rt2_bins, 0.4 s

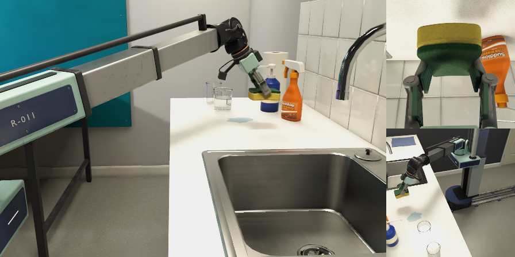R 796 645 1053, 55 3 -83, -6 100 0, 48. Base. Camera 442 -538 1266, 9 96 -28, 100 -10 0

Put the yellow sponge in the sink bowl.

0 141 56 112 129 134 108 132 128 128 128
